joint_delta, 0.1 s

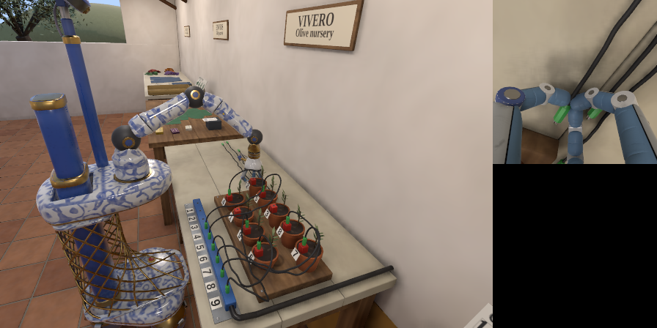R joints -5 59 -30 78 32 52 -27, 601 -130 5, -1 -1 -100, 99 -11 -1, 2, tips 0 -15 131, 2 2 131, -9 6 130. Torso joints 524. Base. Camera 43 -1114 680, 42 79 -45, 89 -45 3

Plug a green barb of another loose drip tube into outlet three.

R492457488516483526507498t500508496i489493492m507495495 B500500500
